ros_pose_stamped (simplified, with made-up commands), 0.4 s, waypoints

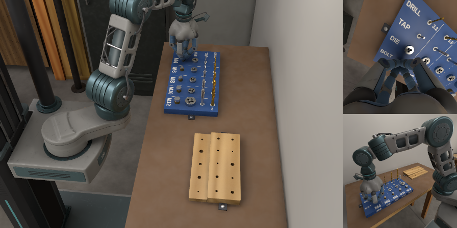R 396 446 57, 0 0 -100, -19 -98 0, 3, tips 0 -11 160, 11 0 159, 0 11 159, -11 0 159. Base. Camera 510 -789 980, -9 70 -71, 99 12 -2
pose: {position: {x: 0.3958, y: 0.4461, z: 0.0569}, orientation: {x: 0.995, y: -0.095, z: -0.002, w: 0.001}}
gripper: {position: 0.0031}
thumb: {thumb_x: 0.0000, thumb_y: -0.0107, thumb_z: 0.1597}
index: {index_x: 0.0107, index_y: 0.0000, index_z: 0.1587}
middle: {middle_x: 0.0000, middle_y: 0.0114, middle_z: 0.1592}
ring: {ring_x: -0.0108, ring_y: 0.0000, ring_z: 0.1592}
base: {forward: 0.0000, left: 0.0000, turn_left: 0.000}

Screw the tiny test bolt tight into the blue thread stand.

pose: {position: {x: 0.3958, y: 0.4463, z: 0.0577}, orientation: {x: 0.995, y: -0.095, z: -0.002, w: 0.001}}
gripper: {position: 0.0178}
thumb: {thumb_x: 0.0000, thumb_y: -0.0187, thumb_z: 0.1577}
index: {index_x: 0.0187, index_y: 0.0000, index_z: 0.1577}
middle: {middle_x: 0.0000, middle_y: 0.0182, middle_z: 0.1577}
ring: {ring_x: -0.0188, ring_y: 0.0000, ring_z: 0.1582}
